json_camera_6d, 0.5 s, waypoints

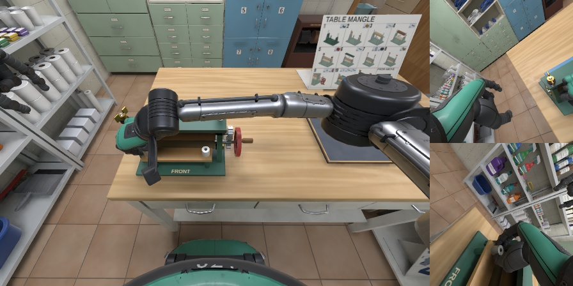R -195 19 448, -2 28 96, -100 -1 -2, 17, tips 15 30 124, 24 62 126, 6 62 126, -11 43 56, -22 42 51. L -377 -84 315, 0 59 80, 8 80 -59, 24, tips 22 -28 125, 21 -99 125, 5 -36 72, -9 -33 67, -19 -33 62. Base. Head 0 46. Camera 483, 0 -60 -80
{"right": {"position": [-0.195, 0.019, 0.448], "rotation": [-0.005, 0.958, -0.285, -1.000, -0.011, -0.020], "gripper": 0.017, "thumb": [0.015, 0.030, 0.124], "index": [0.024, 0.062, 0.126], "middle": [0.006, 0.062, 0.126], "ring": [-0.011, 0.043, 0.056], "little": [-0.022, 0.042, 0.051]}, "left": {"position": [-0.377, -0.084, 0.315], "rotation": [0.996, -0.067, 0.051, 0.084, 0.802, -0.592], "gripper": 0.024, "thumb": [0.022, -0.028, 0.125], "index": [0.021, -0.099, 0.125], "middle": [0.005, -0.036, 0.072], "ring": [-0.009, -0.033, 0.067], "little": [-0.019, -0.033, 0.062]}, "base": [0.000, 0.000, 0.000], "head": [-0.001, 0.803]}

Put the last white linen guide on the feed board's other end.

{"right": {"position": [-0.195, 0.019, 0.448], "rotation": [-0.005, 0.958, -0.285, -1.000, -0.011, -0.020], "gripper": 0.026, "thumb": [0.015, 0.027, 0.124], "index": [0.023, 0.067, 0.126], "middle": [0.006, 0.067, 0.126], "ring": [-0.011, 0.042, 0.058], "little": [-0.021, 0.041, 0.051]}, "left": {"position": [-0.377, -0.084, 0.315], "rotation": [0.996, -0.067, 0.052, 0.084, 0.802, -0.592], "gripper": 0.024, "thumb": [0.023, -0.027, 0.124], "index": [0.021, -0.099, 0.125], "middle": [0.005, -0.036, 0.072], "ring": [-0.009, -0.034, 0.067], "little": [-0.018, -0.034, 0.062]}, "base": [0.000, 0.000, 0.000], "head": [0.000, 0.802]}
